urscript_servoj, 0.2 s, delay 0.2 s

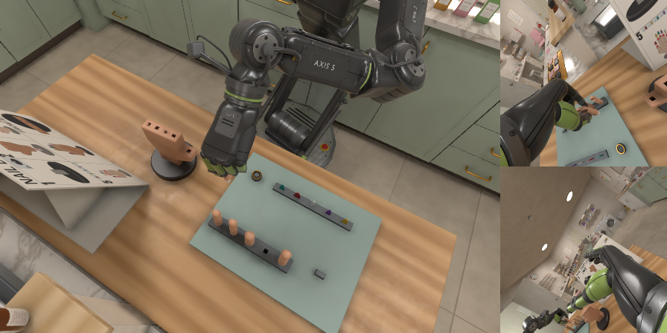R joints 22 35 20 108 -91 51 -121, 522 -300 341, 32 93 17, 94 -33 5, 96, tips 15 -12 123, 21 106 124, 4 106 125, -13 107 122, -28 104 102. L joints 76 31 -54 76 40 -91 42, 646 254 176, -3 8 -100, -97 -25 1, 3, tips 15 -34 124, 16 -59 125, 7 -45 62, -10 -42 56, -22 -41 51. Torso joints 437. Base. Camera 806 459 643, -36 -33 -87, -69 72 1
servoj([0.3802, 0.6070, 0.3430, 1.8864, -1.5804, 0.8895, -2.1085]) # right
rq_move(0) # right
set_thumb([0.015, -0.012, 0.123]) # right
set_index([0.021, 0.106, 0.124]) # right
set_middle([0.004, 0.106, 0.125]) # right
set_ring([-0.013, 0.107, 0.122]) # right
set_little([-0.028, 0.104, 0.102]) # right
servoj([1.3326, 0.5481, -0.9423, 1.3182, 0.6901, -1.5954, 0.7335]) # left
rq_move(246) # left
set_thumb([0.015, -0.034, 0.124]) # left
set_index([0.016, -0.059, 0.125]) # left
set_middle([0.007, -0.045, 0.062]) # left
set_ring([-0.010, -0.042, 0.056]) # left
set_little([-0.022, -0.041, 0.051]) # left
set_torso([0.437])
set_base([0.000, 0.000, 0.0000])

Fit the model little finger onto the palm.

servoj([0.3804, 0.6081, 0.3435, 1.8875, -1.5806, 0.8898, -2.1067]) # right
servoj([1.4357, 0.3344, -1.0039, 1.2379, 0.6604, -1.7052, 0.8658]) # left
rq_move(255) # left
set_thumb([0.017, -0.047, 0.120]) # left
set_index([0.019, -0.045, 0.120]) # left
set_ring([-0.011, -0.042, 0.056]) # left
set_little([-0.021, -0.041, 0.051]) # left
set_base([0.000, 0.000, -0.0001])
